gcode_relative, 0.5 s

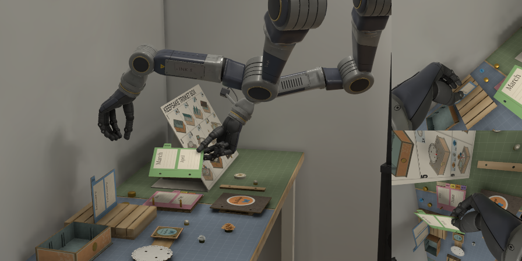R 527 -26 157, 32 90 -29, 16 -35 -92, 0, tips 14 41 124, 23 52 125, 6 54 125, -10 43 56, -22 42 50. L 618 206 245, -5 -7 -100, -99 -16 6, 13, tips 15 -33 125, 21 -61 126, 4 -61 125, -12 -61 122, -27 -63 109. Base. Camera -597 1442 678, 60 -77 -24, -79 -61 -2

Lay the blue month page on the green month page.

T1 G91 G1 X6.3 Y21.5 Z-24.5 A6.6 B10.3 C-9.9 S0.0
T2 G91 G1 X16.5 Y68.4 Z-54.0 A-0.7 B-7.8 C11.1 S12.4
